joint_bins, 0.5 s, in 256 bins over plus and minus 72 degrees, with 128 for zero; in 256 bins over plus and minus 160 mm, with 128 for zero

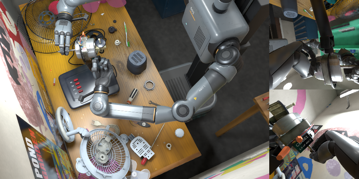R joints 61 38 -22 70 123 -51 -61, 730 -34 397, 34 75 -57, 11 57 81, 0, tips 17 36 123, 24 50 122, 6 51 122, -14 43 56. L joints 60 40 -58 59 -7 87 -67, 610 14 380, 2 -77 64, 65 50 57, 0, tips 17 -40 107, 24 -49 108, 6 -45 62, -14 -43 55. Torso joints 594. Base. Camera 676 587 1384, -16 -35 -93, -94 33 4

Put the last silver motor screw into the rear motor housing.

128 128 128 127 128 128 128 39 128 121 128 129 136 129 128 138 129 128 125 134 128 128 128 127 128 128 128 0 127 129 127 128 127 128 128 128 132 128 129 131 128 128 128 128
